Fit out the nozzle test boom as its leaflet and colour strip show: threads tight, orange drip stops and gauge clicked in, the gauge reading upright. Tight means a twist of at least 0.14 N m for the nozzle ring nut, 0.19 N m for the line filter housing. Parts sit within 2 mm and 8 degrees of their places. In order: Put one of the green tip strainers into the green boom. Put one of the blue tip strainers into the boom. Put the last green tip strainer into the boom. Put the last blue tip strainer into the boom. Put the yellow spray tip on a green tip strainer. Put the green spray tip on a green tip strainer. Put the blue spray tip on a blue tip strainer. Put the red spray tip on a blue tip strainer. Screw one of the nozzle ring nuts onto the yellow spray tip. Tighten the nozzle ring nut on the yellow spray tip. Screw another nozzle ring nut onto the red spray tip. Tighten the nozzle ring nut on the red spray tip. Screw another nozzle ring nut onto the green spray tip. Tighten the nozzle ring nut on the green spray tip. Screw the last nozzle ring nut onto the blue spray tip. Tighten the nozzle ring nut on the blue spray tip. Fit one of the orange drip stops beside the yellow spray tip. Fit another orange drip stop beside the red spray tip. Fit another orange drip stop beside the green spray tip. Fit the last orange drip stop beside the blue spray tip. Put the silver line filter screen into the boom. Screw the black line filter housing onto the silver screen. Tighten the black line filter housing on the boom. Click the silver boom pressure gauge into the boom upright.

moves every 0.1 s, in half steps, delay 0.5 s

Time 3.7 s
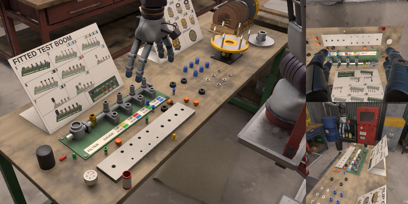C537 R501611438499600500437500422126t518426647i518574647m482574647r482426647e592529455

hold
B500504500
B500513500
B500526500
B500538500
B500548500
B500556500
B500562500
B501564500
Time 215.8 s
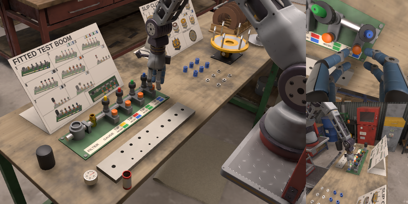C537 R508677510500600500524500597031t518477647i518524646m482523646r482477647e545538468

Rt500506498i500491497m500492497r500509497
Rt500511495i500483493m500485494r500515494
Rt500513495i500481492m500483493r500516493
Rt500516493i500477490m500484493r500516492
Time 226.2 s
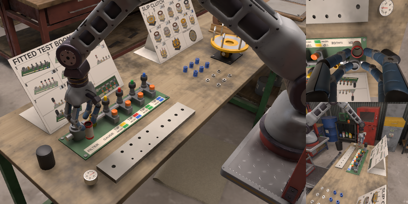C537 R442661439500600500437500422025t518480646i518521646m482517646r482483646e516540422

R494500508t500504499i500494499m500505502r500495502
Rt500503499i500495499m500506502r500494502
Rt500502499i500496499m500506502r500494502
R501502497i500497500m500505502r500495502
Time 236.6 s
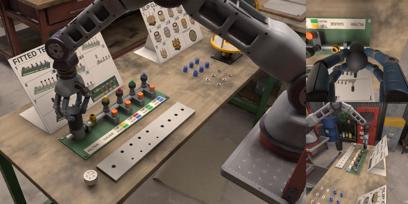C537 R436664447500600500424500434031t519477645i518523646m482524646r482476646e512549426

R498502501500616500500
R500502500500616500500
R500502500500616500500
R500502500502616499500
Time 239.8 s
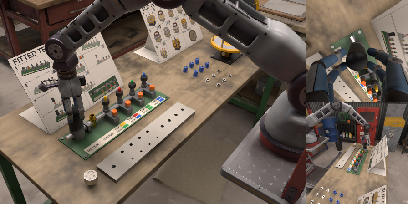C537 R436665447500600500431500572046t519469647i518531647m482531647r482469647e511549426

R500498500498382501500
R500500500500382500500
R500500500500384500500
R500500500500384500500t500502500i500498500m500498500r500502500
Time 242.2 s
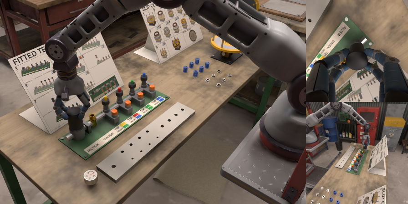C537 R436665447500600500401500511032t519476646i518524646m482523646r482477646e511549427

R497498499500618500500
R498498501499618498500
R498498501499618498500
R498498501502618499500
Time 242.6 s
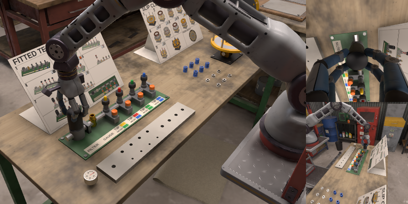C537 R436665447500600500445500583033t519476646i518524646m482523646r482476646e511549427

R497498499502618499500
R498498501500618500500
R498498501500620500500
R498498501500612500500i501478492m501479492r501522492
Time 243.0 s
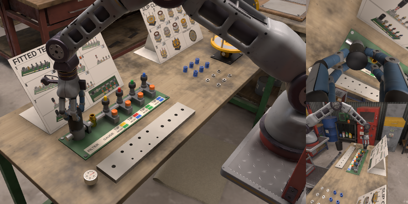C537 R436665447500600500529500596032t519476646i518524646m482523646r482476646e511549427

R498498501500570500500
hold
hold
R498498501500500500500
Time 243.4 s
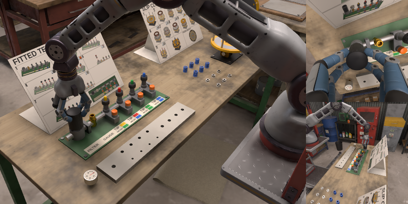C537 R436665447500600500596500528033t519476646i518524646m482523646r482477646e511549427

hold
hold
R498498501500496500500t499511497i501484495m501484495r501516495
R498498501500492500500t500504499i500494499m500495499r500506499
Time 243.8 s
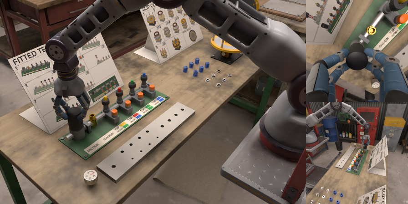C537 R436665447500600500600500497033t519476646i518524646m482523646r482477646e511549427

R498498501500492500500t500499500i500500501m500501500r500499500
R501498502500484500500i500500499
R501500502500446500500t500499500i500500499
R500500500498406501500t500499500m500500499r500500499
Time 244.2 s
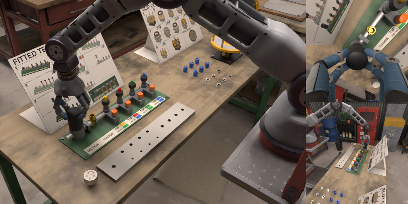C537 R436665447500600500600500497033t519476646i518524646m482523646r482477646e511549426

R500500500498388501500t500497500i500502500m500502500r500498500
R500500500500384500500t500494500i500505500m500506500r500494500
R500500500501382502500m500506500r500493500
R500500500498382501500r500496500
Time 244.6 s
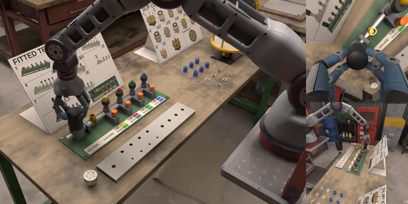C537 R436665447500600500600500509036t519474646i518526646m482526646r482474647e511549426

R501500502498384501500m500501500
R500502500500384500500
R500500500500382500500
R500500500500382500500t500500501i500500501
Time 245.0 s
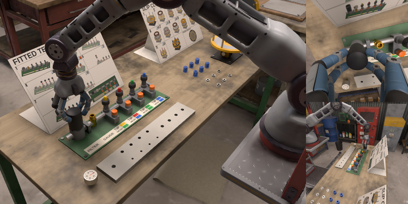C537 R436665447500600500561500579044t519470646i518529646m482529646r482471646e511549426

R500500500498384501500
R500500500498384501500
R500500500498384501500
R500500500500384500500
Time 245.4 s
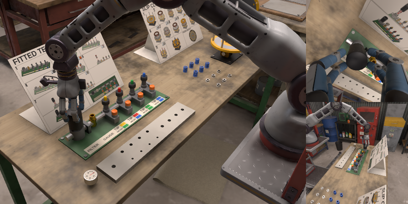C537 R436665447500600500479500598048t519468646i518532646m482532646r482468646e511549426

R500500500501382502500
R500500500500382500500
R500500500500384500500
R500500500498384501500
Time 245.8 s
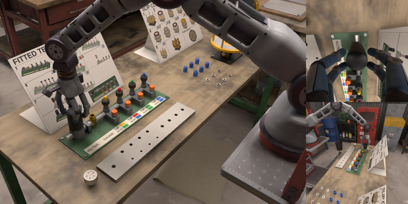C537 R436665447500600500412500547048t519468647i518532647m482531646r482468646e511549427

R500500500498384501500
R500500500500384500500t500502500i500498500m500499501r500501501
R500500500500382500500t500506500i500494500m500496501r500505501
R500500500500390500500r500505500
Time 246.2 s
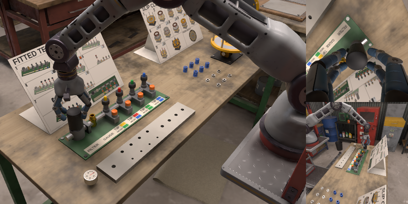C537 R436665447500600500412500453048t519468647i518532647m482531646r482468646e511549426

R500500500500428500500t500506500i500494500m500494500r500506500
R500500500500470500500t500503499i500496499m500496499r500504499
R500500500500496500500t500509497i500486496m500486496r500514496
R500500500500512500500t499513495i500480493m500481493r500519493
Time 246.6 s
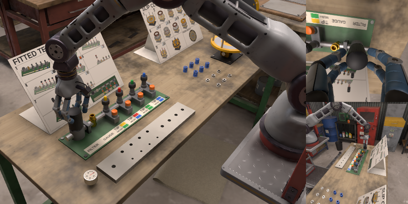C537 R436665447500600500469500405046t519469647i518531647m482531647r482469647e511549427

R500500500500554500500t499511497i500483495m500484495r500516495
R498498501500596500500i500485495m500486496r500514496
R498498501500614500500t500510497m500487496
R498498501502616499500t500511497i500484495m500485496r500515496
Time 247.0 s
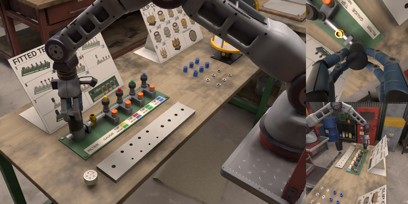C537 R436665447500600500512500401034t519476646i518525647m482525646r482475646e511549427

R498498501502618499500t500512496i500483494m500484495r500516495
R500498500500618500500i500482494m500483495r500517495
R500498500500618500500t499511496i500484494m500485495
R500498500500620500500i500485495m500486495r500515495
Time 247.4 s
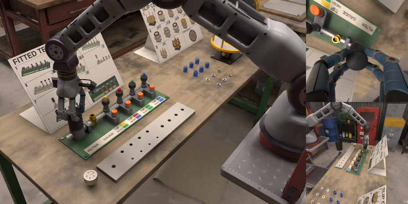C537 R436665447500600500455500411032t519476646i518524646m482524646r482476646e511549427

R500498500502620499500
R500498500502618499500m500486496
R500498500500618500500i500484495m500485495r500516495
R500498500500618500500t500512496m500484495r500517494
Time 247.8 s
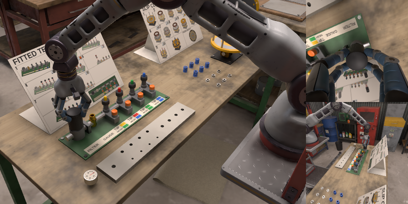C537 R436666447500600500406500467032t519476646i518524646m482524646r482476646e511549427

R500498500500618500500i500483495
R500498500500618500500
R500498500500618500500
R498498501502618499500
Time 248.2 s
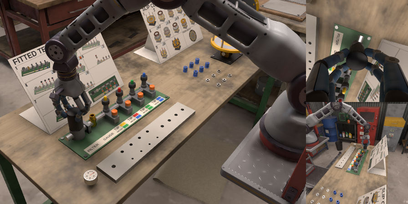C537 R436666447500600500415500552032t519476646i518524646m482524646r482476646e511549427

R498498501501618497500
R500498500500618500500
R500498500500618500500t499511497i500484495m500485496r500516495
R498498501500618500500
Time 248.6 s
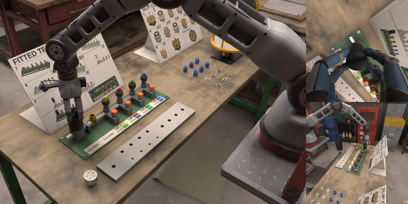C537 R436666447500600500497500600032t519476646i518524646m482524646r482476646e511549427

R498498501500618500500
R500498500500612500500
R500498500500570500500t500509497i500486496m500486496r500513496
R500498500500526500500t500508497i500487496m500488496r500512496
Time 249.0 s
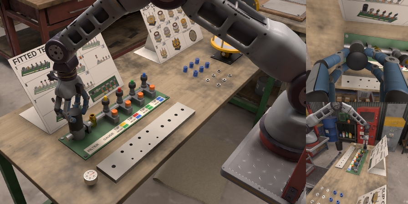C537 R436666447500600500567500574032t519476646i518524646m482524646r482476646e511549427

Rt500506498i500490497m500491497r500508497
Rt500504499i500493498m500494498r500506498
Rt500506498i500491497m500491497r500508497
Rt500509497i500486496m500487496r500513496
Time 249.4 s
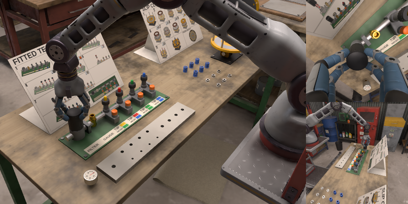C537 R436666447499600500600501502032t519477646i518524646m482524646r482476646e511549427

Rt499508498i500487497m500488497r500512497
R498496501t499509497i500485495m500486496r500513496
Ri500487496m500488497
R498496501500500500500t500508497r500511496
Rt500509497i500486495m500487496r500513496
Rt500508498i500487496m500488496r500511497
R500496500500498500500t500504499i500493498m500494498r500506498
R500496500500496500500t499500500i500499500m500500501r500499500
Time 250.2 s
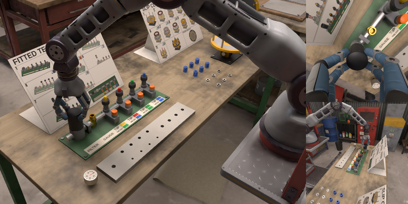C537 R436666447500600500600500497032t519477646i518524646m482525646r482476646e511549427

R498498501500494500500t500499500i500501500m500501500
R498498501500492500500
R500498500500468500500t500499500i500500499m500500499r500499500
R500498500500426500500t500498500i500500499m500501500
R500500500500394500500t500495500i500504500m500504500r500495500
R500502500498384501500t500495500i500505500m500505500r500494500
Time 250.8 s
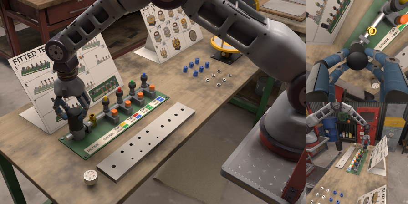C537 R436666447500600500600500500035t519476646i518526647m482526647r482475646e511550427

R502502499498384501500t500496500r500495500
R502500499500384500500i500502500m500502500r500498500
R500500500500384500500
R500500500498384501500m500499500
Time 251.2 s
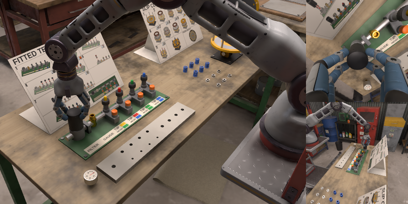C537 R436665447500600500593500536038t519474646i518527646m482528647r482474646e511549426

R500500500498382501500
R500500500501382502500
R500500500500384500500
R500500500498384501500
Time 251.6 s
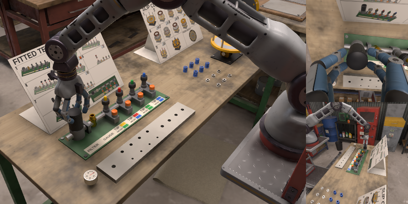C537 R436665447500600500533500595047t519469646i518532646m482532647r482469646e511549426

R500500500498384501500t499499500
R500500500500384500500
R500500500500382500500
R500500500500382500500
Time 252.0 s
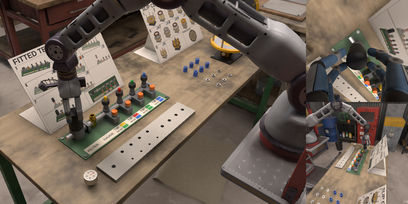C537 R436666447500600501448499586047t519469646i518532646m482531647r482469646e511549426

R500500500498384501500
R500500500498384501500
R500500500500384500500
R500500500500384500500
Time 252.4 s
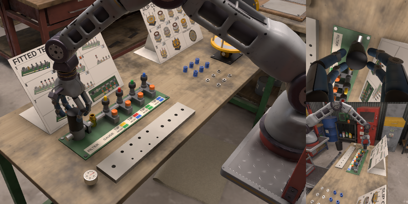C537 R436665447500600500400500505048t518468646i518532646m482531647r482469646e511549426

R500500500500384500500t500503500i500497500m500496500r500503500
R500500500500384500500t500504500i500496500m500495500r500504500
R500500500498406501500t500504500i500496500m500495500r500504500
R500500500498450501500t500504500i500496500m500495500r500504500
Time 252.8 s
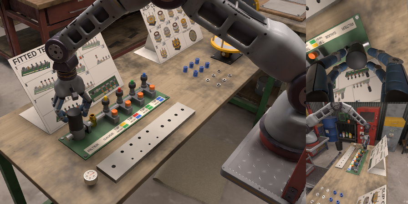C537 R436666447500600500424500435048t518468646i518532646m482531647r482469646e511549427

Rt500504500i500496500m500497500r500504500
R500500500500502500500i500495499m500494498r500505499
R500500500502530499500t500511496i500484495m500483494r500516495
R500500500502572499500t500518493i500474490m500473489r500525490
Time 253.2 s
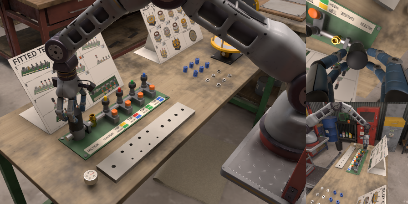C537 R436665447500600500498500400042t518471646i518529646m482528647r482471646e511550427

R500500500500602500500t500520493i500473490m500472489r500526490
R500500500500612500500
R500498500500612500500
R500498500500612500500
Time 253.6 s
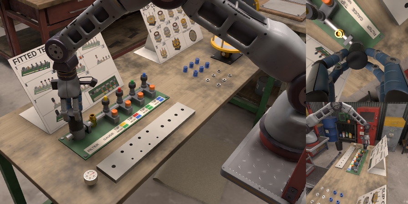C537 R436666447500600500508500400037t518474647i518526646m482525646r482475646e511550427

R500500500500612500500
R500500500502612499500
R499498498502614499500
R499498498500614500500
